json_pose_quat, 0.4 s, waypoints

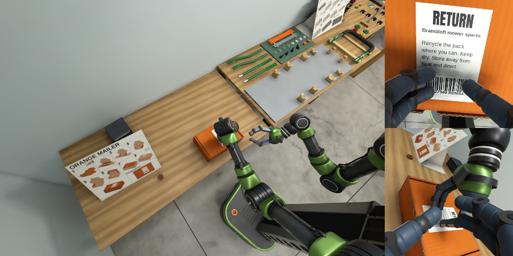R 453 -114 1030, 77 60 -23, 58 -50 65, 15, tips 0 -17 145, 12 15 147, -12 16 147. L 567 -65 925, 0 0 -100, -29 -96 0, 30, tips 0 24 145, 12 -23 146, -12 -23 146. Base. Camera 514 377 1885, 23 -34 -91, -77 -64 5
{"right": {"position": [0.453, -0.114, 1.030], "rotation": [0.020, 0.602, 0.501, 0.621], "gripper": 0.015, "thumb": [0.000, -0.017, 0.145], "index": [0.012, 0.015, 0.147], "middle": [-0.012, 0.016, 0.147]}, "left": {"position": [0.567, -0.065, 0.925], "rotation": [0.002, -0.989, 0.147, 0.000], "gripper": 0.030, "thumb": [0.000, 0.024, 0.145], "index": [0.012, -0.023, 0.146], "middle": [-0.012, -0.023, 0.146]}, "base": [0.000, 0.000, 0.000]}

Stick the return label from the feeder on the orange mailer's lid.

{"right": {"position": [0.452, -0.113, 1.031], "rotation": [0.020, 0.601, 0.502, 0.622], "index": [0.012, 0.015, 0.146], "middle": [-0.012, 0.015, 0.147]}, "left": {"position": [0.549, -0.060, 0.915], "rotation": [0.002, -0.989, 0.146, 0.000], "thumb": [0.000, 0.024, 0.146], "index": [0.012, -0.023, 0.147], "middle": [-0.012, -0.024, 0.146]}}
